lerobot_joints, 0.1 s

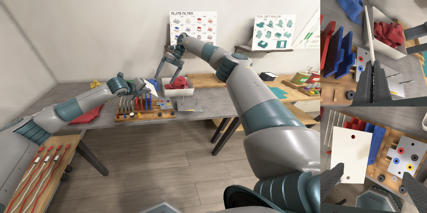R joints 98 32 -89 46 -63 89 16, 793 -274 259, 3 46 -89, 0 -89 -46, 120. L joints 76 17 -75 98 -132 52 -84, 731 -143 227, 55 -64 -53, -7 -67 74, 3. Torso joints 678. Base. Head -18 41. Camera 138 -28 612, 72 -24 -66, -31 -95 0
{"right_j1.pos": 97.8, "right_j2.pos": 32.3, "right_j3.pos": -89.4, "right_j4.pos": 46.4, "right_j5.pos": -62.9, "right_j6.pos": 88.6, "right_j7.pos": 16.2, "right_grip.pos": 94, "left_j1.pos": 76.1, "left_j2.pos": 17.5, "left_j3.pos": -74.6, "left_j4.pos": 97.9, "left_j5.pos": -132.5, "left_j6.pos": 52.1, "left_j7.pos": -83.8, "left_grip.pos": 3, "t1.pos": 678.2, "forward.pos": 0.0, "left.pos": 0.0, "turn_left.pos": 0.0, "pan.pos": -18.3, "tilt.pos": 40.8}

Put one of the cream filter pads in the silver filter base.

{"right_j1.pos": 97.8, "right_j2.pos": 32.7, "right_j3.pos": -89.4, "right_j4.pos": 47.3, "right_j5.pos": -63.1, "right_j6.pos": 88.1, "right_j7.pos": 16.5, "right_grip.pos": 94, "left_j1.pos": 68.5, "left_j2.pos": 10.9, "left_j3.pos": -69.9, "left_j4.pos": 94.6, "left_j5.pos": -143.9, "left_j6.pos": 45.8, "left_j7.pos": -74.6, "left_grip.pos": 0, "t1.pos": 678.3, "forward.pos": -0.1, "left.pos": 0.0, "turn_left.pos": 0.0, "pan.pos": -18.3, "tilt.pos": 40.8}
